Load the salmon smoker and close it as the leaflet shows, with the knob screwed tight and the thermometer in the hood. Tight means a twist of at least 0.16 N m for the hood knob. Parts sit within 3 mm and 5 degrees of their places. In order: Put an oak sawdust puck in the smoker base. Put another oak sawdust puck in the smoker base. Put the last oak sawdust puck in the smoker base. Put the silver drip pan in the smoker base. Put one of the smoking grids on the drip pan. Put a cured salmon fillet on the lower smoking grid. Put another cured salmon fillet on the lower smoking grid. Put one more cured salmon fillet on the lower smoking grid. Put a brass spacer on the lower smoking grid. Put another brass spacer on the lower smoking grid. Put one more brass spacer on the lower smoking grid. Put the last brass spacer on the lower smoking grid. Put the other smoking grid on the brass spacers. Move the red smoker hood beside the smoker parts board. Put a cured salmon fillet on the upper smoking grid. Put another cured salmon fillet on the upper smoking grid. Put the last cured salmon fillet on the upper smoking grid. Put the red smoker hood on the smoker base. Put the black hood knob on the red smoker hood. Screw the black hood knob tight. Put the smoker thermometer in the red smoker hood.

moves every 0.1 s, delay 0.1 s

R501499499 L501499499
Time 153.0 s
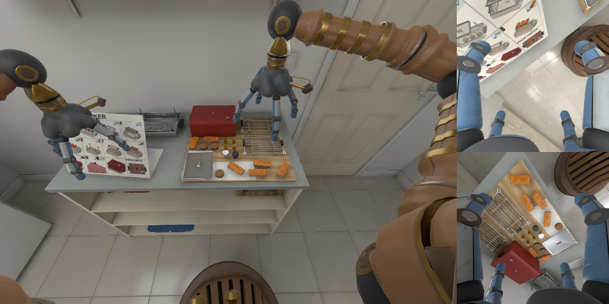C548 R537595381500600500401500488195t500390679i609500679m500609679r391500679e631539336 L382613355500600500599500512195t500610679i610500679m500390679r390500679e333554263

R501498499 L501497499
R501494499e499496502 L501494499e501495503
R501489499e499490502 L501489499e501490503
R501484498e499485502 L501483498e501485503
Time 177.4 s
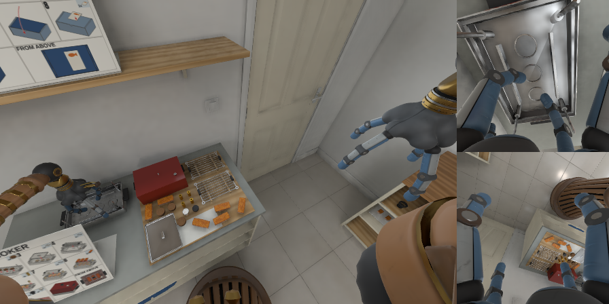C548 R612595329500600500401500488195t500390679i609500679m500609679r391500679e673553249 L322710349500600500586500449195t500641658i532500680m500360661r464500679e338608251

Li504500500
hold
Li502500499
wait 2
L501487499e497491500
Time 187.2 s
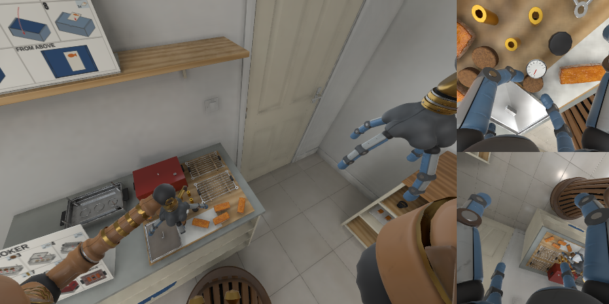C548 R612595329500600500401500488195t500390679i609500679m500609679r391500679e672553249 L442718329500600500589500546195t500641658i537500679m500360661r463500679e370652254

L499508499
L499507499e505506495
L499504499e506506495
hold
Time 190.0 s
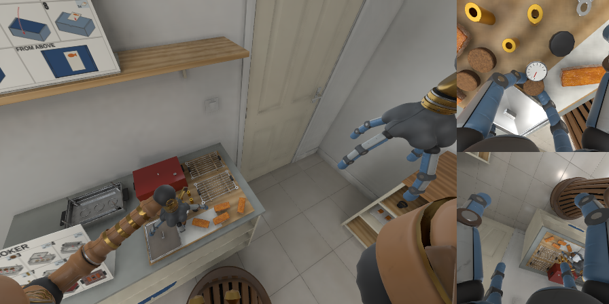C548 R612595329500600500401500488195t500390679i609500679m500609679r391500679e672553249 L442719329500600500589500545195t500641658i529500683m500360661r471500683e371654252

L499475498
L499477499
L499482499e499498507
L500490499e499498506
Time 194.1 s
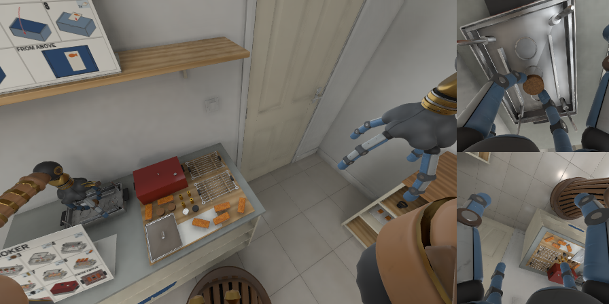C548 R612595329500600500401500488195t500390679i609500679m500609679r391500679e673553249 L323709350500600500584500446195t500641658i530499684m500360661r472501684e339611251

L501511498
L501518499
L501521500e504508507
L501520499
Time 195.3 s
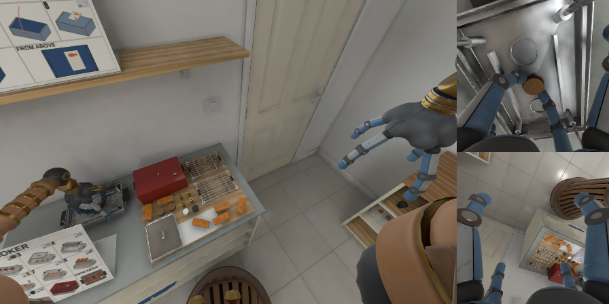C548 R612595329500600500401500488195t500390679i609500679m500609679r391500679e672553249 L323720350500600500584500446195t500641658i529498684m500360661r472502684e342615253

Lr496499500
Li504501500r496499500
Lr496499500
Li504501501r496499500
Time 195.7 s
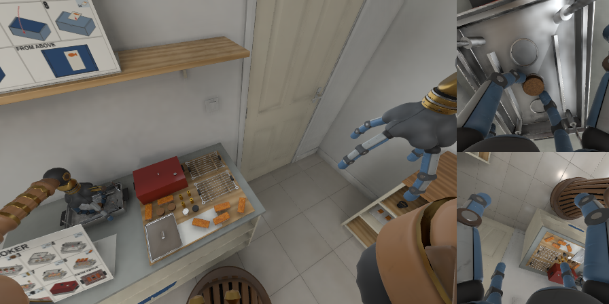C548 R612595329500600500401500488195t500390679i609500679m500609679r391500679e673553249 L323720350500600500584500446195t500641658i532499683m500360661r468501683e342616253

Li504500501r496500500
Li503500502r496501501
Li501499501r500501501
Li498499501r502501501
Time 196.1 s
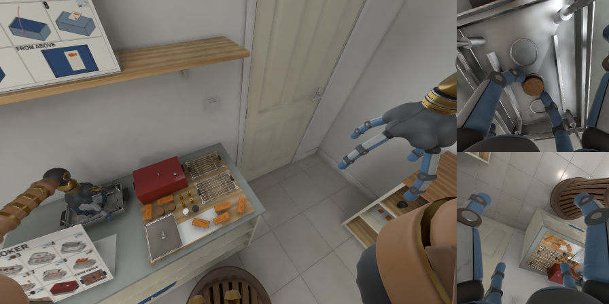C548 R612595329500600500401500488195t500390679i609500679m500609679r391500679e673553249 L323720350500600500584500446195t500641658i533499684m500360661r464501684e342616253

Lr504501500
Li497498500r505501500
L500499499r506501499
L500491498i498498499r501500500
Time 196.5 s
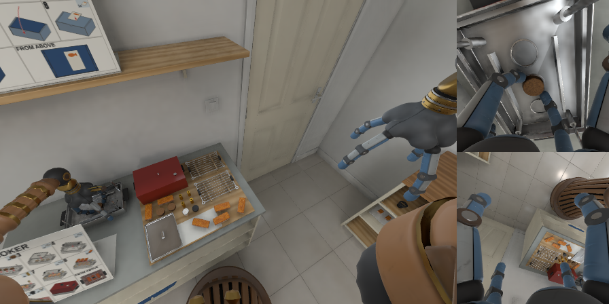C548 R612595329500600500401500488195t500390679i609500679m500609679r391500679e673553249 L323720350500600500584500446195t500641658i531498684m500360661r468502684e342615253

L500481499i501500499r499499499
L499476499i504502500r496499500
L500478499i504502500r496499500e495488499
L501487499i504502500r496499500
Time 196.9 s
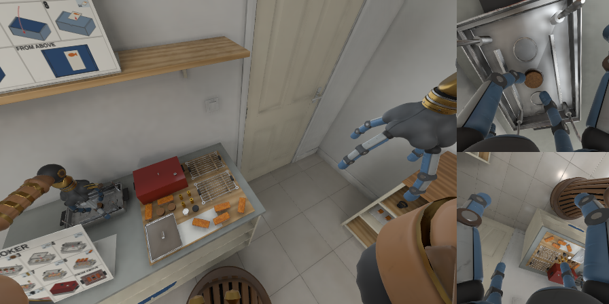C548 R612595329500600500401500488195t500390679i609500679m500609679r391500679e673553248 L323712350500600500584500446195t500641658i533498684m500360661r467501684e340613251

Li504501500r496499500
Li504501500r496499500
Li504501500r496500500
Li504501500r496500500
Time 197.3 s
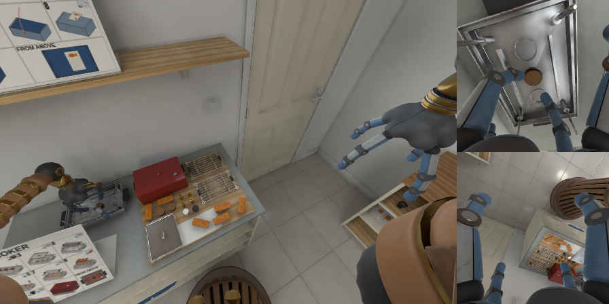C548 R612595329500600500401500488195t500390679i609500679m500609679r391500679e673553249 L323711350500600500584500446195t500641658i537500684m500360661r462500684e339611251

Li504500500r496500500
L501498499i504500500r496500500
Li504500499r497500499
L501499499
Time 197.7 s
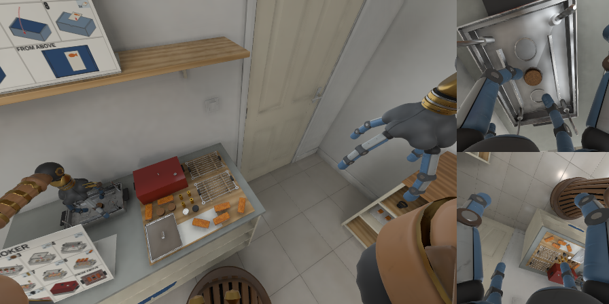C548 R612595329500600500401500488195t500390679i609500679m500609679r391500679e673553249 L323711350500600500584500446195t500641658i542500683m500360661r458500683e339611251

Li501500499r500500499
Li498500499r502500499
Li498500499r502500499
L500493499t500463520i492500496m500536518r508500496
L501481499t500457521i493500497m500542518r507500497
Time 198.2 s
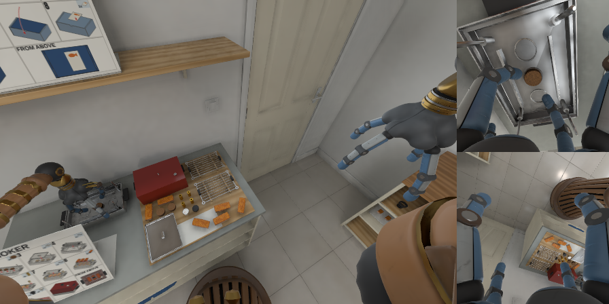C548 R612595329500600500401500488195t500390679i609500679m500609679r391500679e673553249 L323711350500600500584500446195t500641658i542500682m500360661r458500682e339611251

L507470498t500463516m500538515
L517463497t500479503m500522504e492482494
L529465496500499500500t500485500m500515501
L541477495500498499500t500483500m500512500
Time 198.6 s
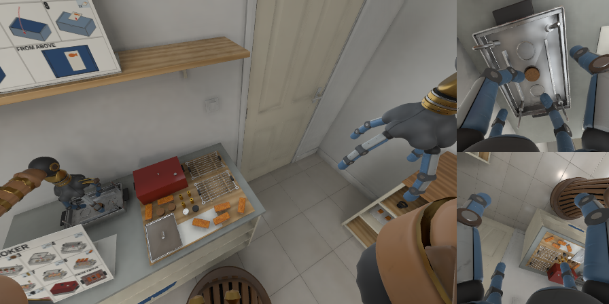C548 R612595329500600500401500488195t500390679i609500679m500609679r391500679e673553248 L328697350499600500584501446171t500595679i535500679m500404679r465500679e336604247

L549488495499498499500t500483500m500513500e501503497
L552495495499498499500t500482500m500513500e502505501
L553498495499498499500t500486500m500513500e503507503
L553499495500498499500t500488500m500513500e503508503
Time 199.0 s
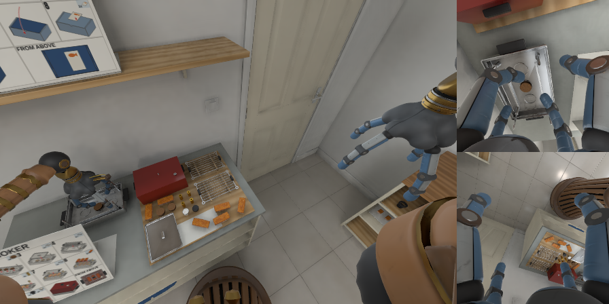C548 R612595329500600500401500488195t500390679i609500679m500609679r391500679e673553249 L347692348499600500586501449138t500576679i535500679m500418679r465500679e336605245

L552499494500498499500t500488500m500512500e504509506
L552498494499498499500t500488500m500512500e505511509
L552498494499498499500t500488500m500512500e506512512
L552499494500498500500t500488500m500512500e506512514
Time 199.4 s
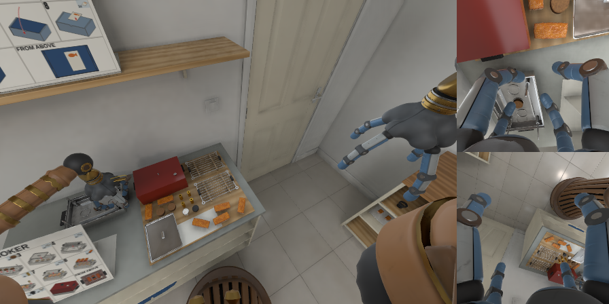C548 R612595329500600500401500488195t500390679i609500679m500609679r391500679e673553249 L370692346500600500588500452108t500560679i535500679m500433679r465500679e338609247

L552499495500498500500t500488500m500512500e507512516
L551498495500498499500t500488500m500512500e509513518
L551498495500498499500t500488500m500512500e510514520
L549499494499498499500t500489500m500512500e511514522
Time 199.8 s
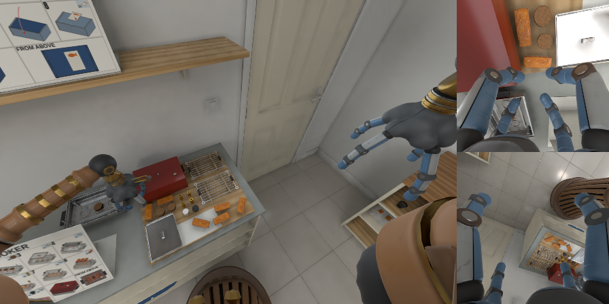C548 R612595329500600500401500488195t500390679i609500679m500609679r391500679e672553249 L393691344500600500589501455079t500545679i535500679m500447679r465500679e341615253

L539502495500498499500t500495500m500512500e510512518
L525507497t500497500m500512500e508511511
L512508498t500496499i494500498m500503499r506500498
L504504498t500499500i500500499m500501500r500500499
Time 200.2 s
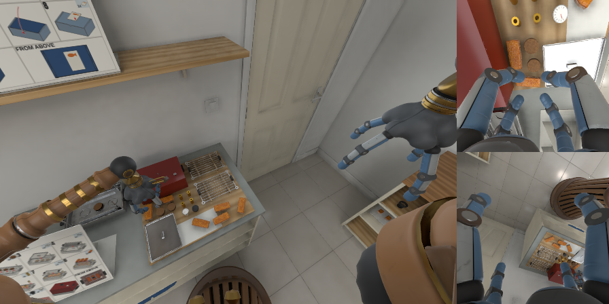C548 R612595329500600500401500488195t500390679i609500679m500609679r391500679e672553248 L410692342500600500590500457056t500536679i535500679m500461679r465500679e345620260

Lt500499500i499500500m500502500r501500500
L499500499500500500500t500501501i503500501r497500501
Lt500501500
L499500499m500502500
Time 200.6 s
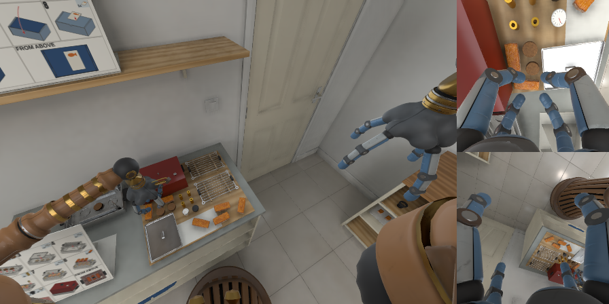C548 R612595329500600500401500488195t500390679i609500679m500609679r391500679e672553249 L412693342500600500590500457051t500534679i534500679m500463679r466500679e346621261

L499502499
L499512500
L499528500
L499534499
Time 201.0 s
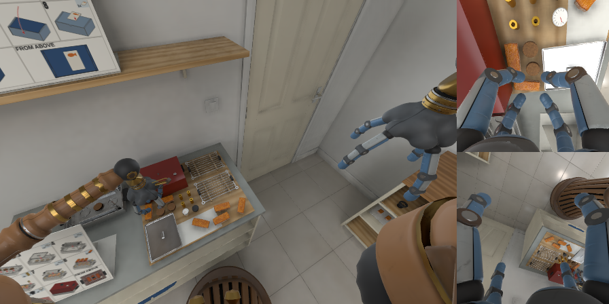C548 R612595329500600500401500488195t500390679i609500679m500609679r391500679e672553249 L411696342500600500590500457050t500535679i535500679m500465679r465500679e346622261

L500528498e506509499
L499517499
hold
L500501498
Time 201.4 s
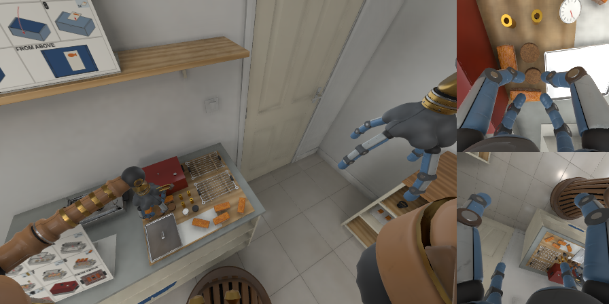C548 R612595329500600500401500488195t500390679i609500679m500609679r391500679e672553248 L411708342500600500590500457050t500535679i535500679m500465679r465500679e349627260

hold
hold
hold
hold
L499500500
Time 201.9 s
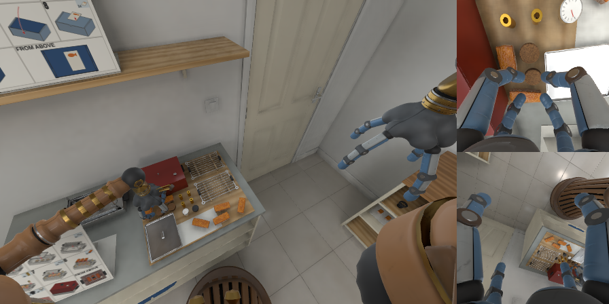C548 R612595329500600500401500488195t500390679i609500679m500609679r391500679e672553249 L411709342500600500590500457050t500535679i535500679m500465679r465500679e349627259

hold
hold
hold
L499507498500497500500
L499515498500495500500
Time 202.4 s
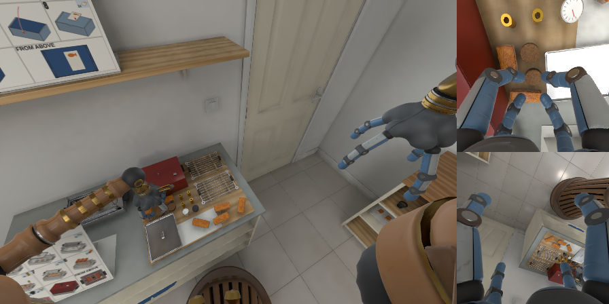C548 R612595329500600500401500488195t500390679i609500679m500609679r391500679e672553249 L411709342500600500591500458050t500535679i535500679m500465679r465500679e349628259

L500520499
L500520499500498500500
L500517499
L499512498e502502501
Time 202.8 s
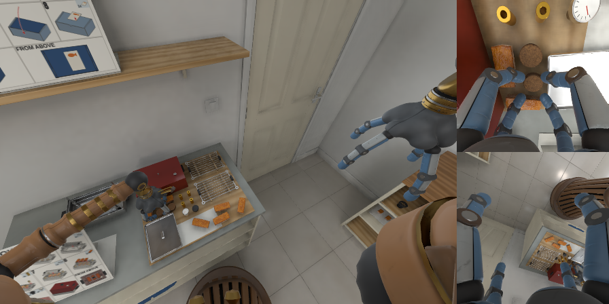C548 R612595329500600500401500488195t500390679i609500679m500609679r391500679e672553249 L411717342500600500592500462050t500535679i535500679m500465679r465500679e352631258

L499506498
hold
L499500499
Lt500501501
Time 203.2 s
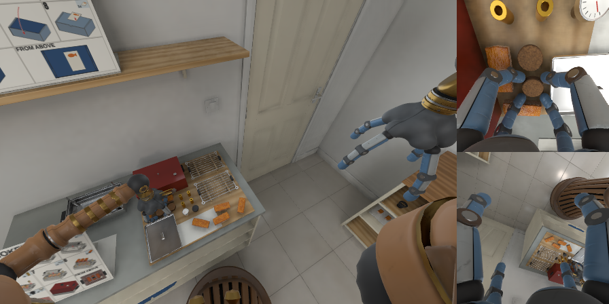C548 R612595329500600500401500488195t500390679i609500679m500609679r391500679e672553249 L411720342500600500593500462049t500534678i534500679m500466679r465500679e352632258

hold
Li501499500m499499501e495491507
Le490481514
Le489477516
Lm500499500e490477516
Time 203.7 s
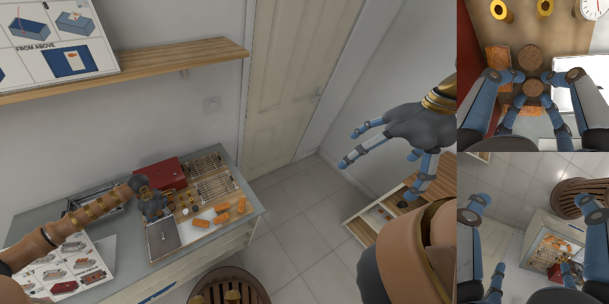C548 R612595329500600500401500488195t500390679i609500679m500609679r391500679e672553249 L411720342500600500593500462050t500535679i535500679m500465679r465500679e349625263

Le491477516
hold
hold
Lm500501500
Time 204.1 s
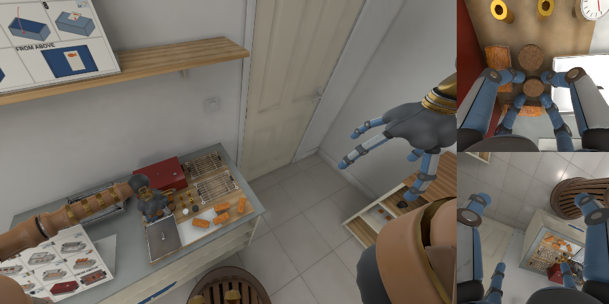C548 R612595329500600500401500488195t500390679i609500679m500609679r391500679e672553248 L411720342500600500593500462051t500535679i535500679m500465679r465500679e346619267

hold
hold
Lt500496500i497500500m500504500r503500500
Lt500494500i495500500m500506500r505500500
Lt500494500r505500500
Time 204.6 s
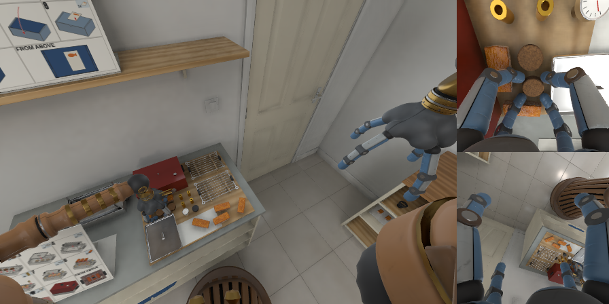C548 R612595329500600500401500488195t500390679i609500679m500609679r391500679e672553248 L411720342500600500593500462047t500533679i534500679m500467679r466500679e346619266

Lt500494500i495500500m500506500r505500500
Lt500494500i495500500m500506500r505500500
Lt500499499i498500500m500501499r505500500
Lt500496498i498500499m500504498r502500499
Lt500491495i490500495m500512494r509500495
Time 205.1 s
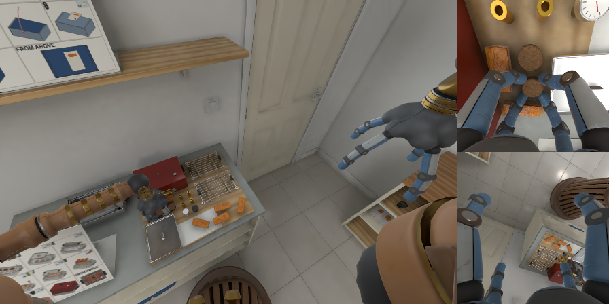C548 R612595329500600500401500488195t500390679i609500679m500609679r391500679e672553249 L411720342500600500593500462038t500529680i530500680m500470680r472500680e346619266

Lt500485493i482500491m500520490r516500491
Lt500483492i478501489m500524488r521500489
L500497499i479501490r520500490
L500487499i480501490e496492503
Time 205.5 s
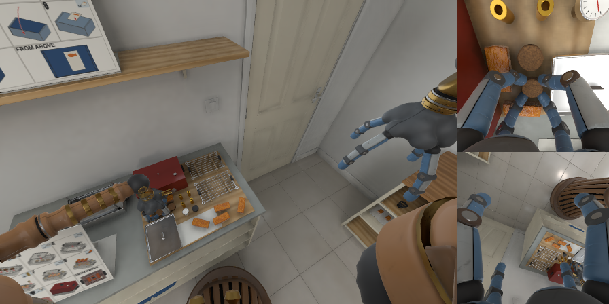C548 R612595329500600500401500488195t500390679i609500679m500609679r391500679e672553248 L411720342500600500593500462035t500527679i528499678m500472679r473500678e346619266

L498474500e493485503
L494462501m501523489e490480500
L488456502e488476497
L477457503e487474494
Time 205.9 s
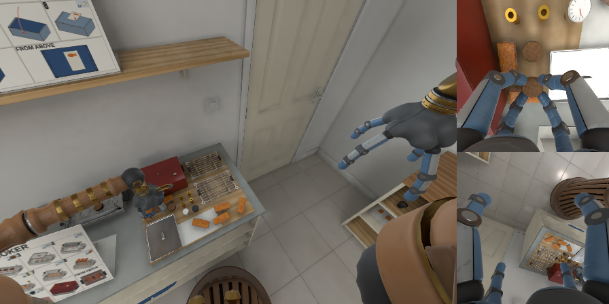C548 R612595329500600500401500488195t500390679i609500679m500609679r391500679e672553248 L409707342500600500593500462035t500527679i528499678m500472679r473500678e343613266

L467463506500499500500e487474491
L458475508e489478488
L452485509499499500500e491482487
L449494510499498500500e493487488
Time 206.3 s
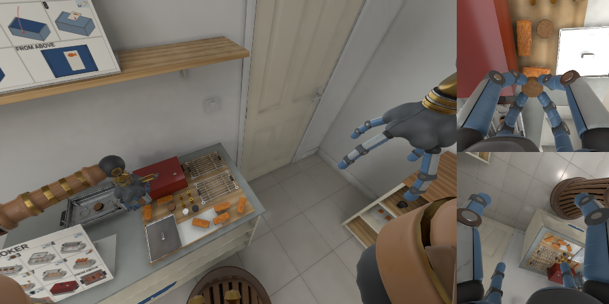C548 R612595329500600500401500488195t500390679i609500679m500609679r391500679e672553249 L394693346500600500593500463035t500527679i528499678m500472679r473500678e337602262

L449501510500498500500e495491490
L448503510e496493491
L449503510500499500500e498496494
L449503509500498500500e499497498
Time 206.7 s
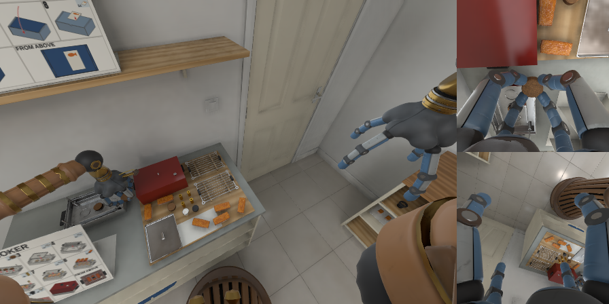C548 R612595329500600500401500488195t500390679i609500679m500609679r391500679e673553248 L371693351500600499594499465035t500527679i528499678m500472679r473500678e335597257

L449504509501498501500e499496499
L450506510e500499502
L453510509501499501500e502504507
L462521507e504510508
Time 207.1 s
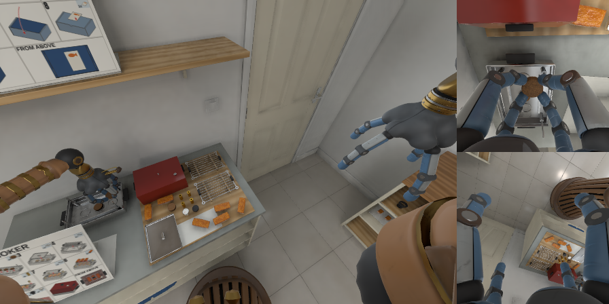C548 R612595329500600500401500488195t500390679i609500679m500609679r391500679e673553249 L349696356501600499595499467035t500527679i528499678m500472679r473500678e335597256

L472530505500499501500e506513510
L486529502
L496521500
L501511499
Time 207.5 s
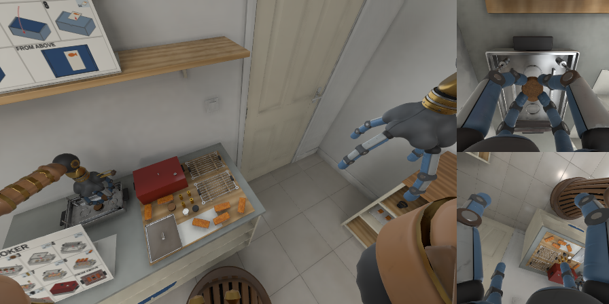C548 R612595329500600500401500488195t500390679i609500679m500609679r391500679e673553248 L338708357501600499595499469035t500527679i528499678m500472679r473500678e337602260

L501502499
hold
Lt500485493i480502490m502523488r519499490
hold
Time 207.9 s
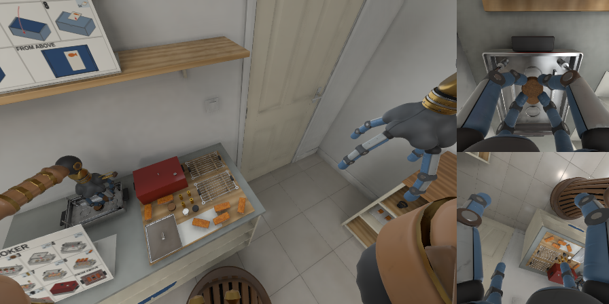C548 R612595329500600500401500488195t500390679i609500679m500609679r391500679e673553248 L338710358500600499595500469035t500527679i528499678m500472679r473500678e338603260

hold
hold
L501499499
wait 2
L500501499
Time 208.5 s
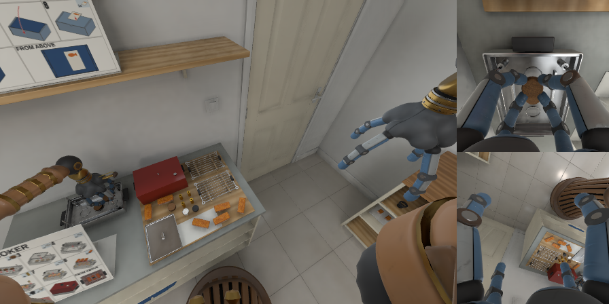C548 R612595329500600500401500488195t500390679i609500679m500609679r391500679e673553248 L338710358500600499595500468035t500527679i528500678m500472679r473500678e338603260

L500507499501500500500
L500515499
L500520499
L501520499e505509507
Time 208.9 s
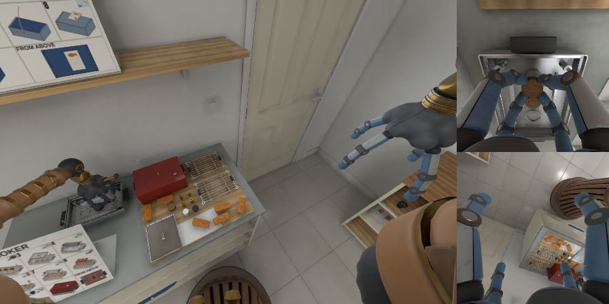C548 R612595329500600500401500488195t500390679i609500679m500609679r391500679e673553248 L338715358500600500595500468035t500527679i528500678m500472679r473500678e339606260

L501515499
L501509499
L500504499
hold
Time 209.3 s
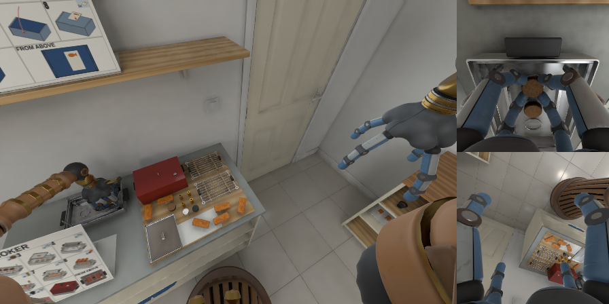C548 R612595329500600500401500488195t500390679i609500679m500609679r391500679e673553248 L338721358500600500595500469035t500527679i528500678m500472679r473500678e340609261

hold
hold
Lt500488494i484500492m500517492r514499493
Lt500496498i495500498m500506498r505500498
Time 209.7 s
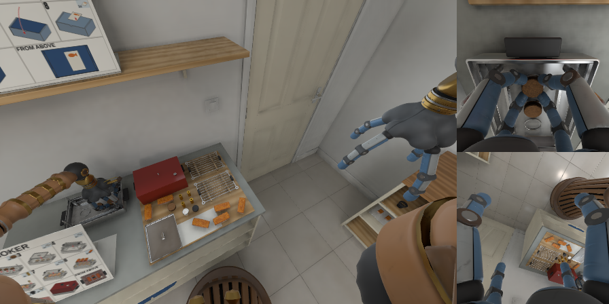C548 R612595329500600500401500488195t500390679i609500679m500609679r391500679e672553249 L338721358500600500595500469035t500527679i528500678m500472679r473500678e340609262

Lt500501500i501500500m500499500r499500500
Lt500501500i501500500m500499500r499500500
Lt500502500i501500500m500498500r498500500
Li502500499m500498499r497500500
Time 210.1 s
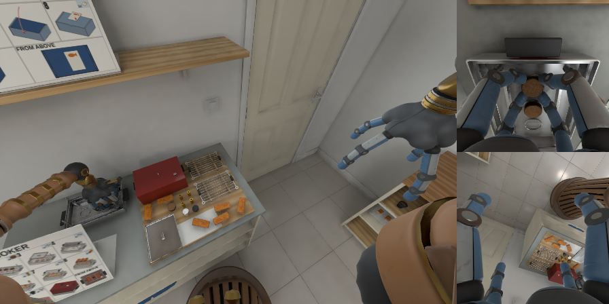C548 R612595329500600500401500488195t500390679i609500679m500609679r391500679e672553249 L338721358500600500595500468039t500529680i531500679m500470679r472500678e340609262

Lt500506500i505500500m500495500r493500501
Lt500506500i506500500m500495500r491500502
Lt500504499i504500500r490499502
Li501500500m500499500r497500501
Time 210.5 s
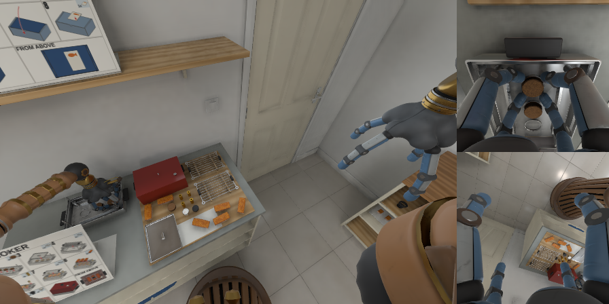C548 R612595329500600500401500488195t500390679i609500679m500609679r391500679e673553248 L338721358500600500595500468049t500535680i536500679m500466679r466500678e341609262

Li499500500
Lr502500500
Li499500500
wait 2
L500487499
L502473499
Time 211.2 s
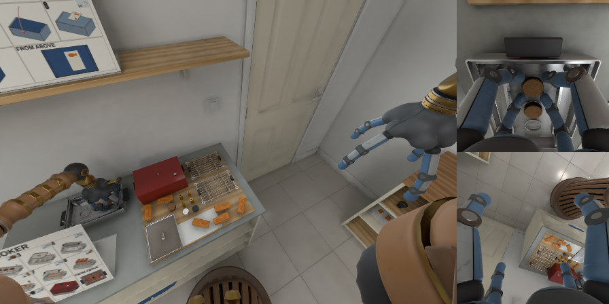C548 R612595329500600500401500488195t500390679i609500679m500609679r391500679e673553248 L338721358500600500595500468050t500535679i535500679m500465679r465500679e341609261

L506460498e491479495
L513454497e490475495
L522454497e492478497
L533459496e494482498
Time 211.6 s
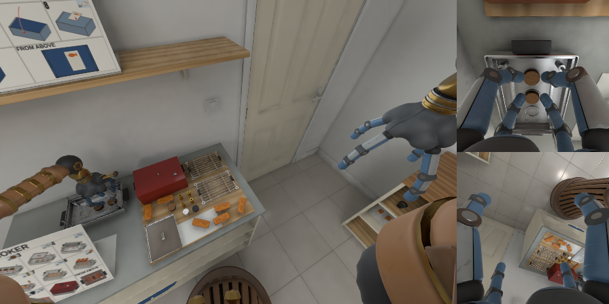C548 R612595329500600500401500488195t500390679i609500679m500609679r391500679e673553248 L341705357500600501595501468050t500535679i535500679m500465679r465500679e337601258

L543469495e497488502
L550480494e499494504
L553489494e502501509
L554495494e504506512
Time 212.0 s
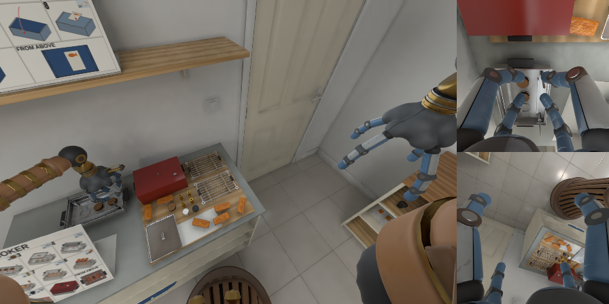C548 R612595329500600500401500488195t500390679i609500679m500609679r391500679e673553249 L359691356499600501595501469050t500535679i535500679m500465679r465500679e335595257

L555498494e505507515
L554499494e505507516
L554498494499499499500e507509519
L554498494e508510521
